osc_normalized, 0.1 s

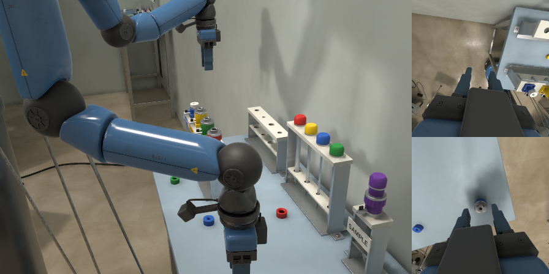R 359 -370 52, 0 0 -100, -22 -98 0, 51. L 505 411 225, 0 0 -100, -7 -100 1, 40. Base. Camera 192 -887 584, 20 88 -43, 97 -24 -4

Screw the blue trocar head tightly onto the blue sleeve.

[-0.005, 0.000, -0.032, 0.000, 0.000, 0.007, -0.08, 0.000, 0.000, 0.000, 0.000, 0.000, 0.000, 0.15, 0.000, 0.000, 0.000]
